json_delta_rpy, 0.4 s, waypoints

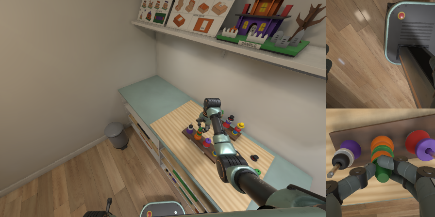R 561 -300 966, 0 0 -100, -88 -48 0, 8, tips 0 -14 143, 12 4 143, -12 18 147. L 124 249 806, 0 0 -100, -1 -100 0, 126, tips 0 75 145, 12 -74 147, -12 -74 147. Base. Camera 132 -5 1614, 70 -4 -71, -5 -100 0

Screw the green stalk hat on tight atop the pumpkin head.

{"right": {"position": {"x": -2.0, "y": 4.6, "z": -1.3}, "rotation": {"roll": -0.1, "pitch": 0.0, "yaw": 1.8}, "grip": 0.10, "thumb": {"thumb_x": 0.0, "thumb_y": -2.7, "thumb_z": 0.5}, "index": {"index_x": 0.0, "index_y": 3.3, "index_z": 0.4}, "middle": {"middle_x": 0.0, "middle_y": 2.9, "middle_z": 0.5}}, "left": {"position": {"x": 0.7, "y": 0.5, "z": -0.2}, "rotation": {"roll": 0.0, "pitch": 0.1, "yaw": 0.5}}, "base": {"forward": 0.7, "left": 0.4, "turn_left": 0.0}}
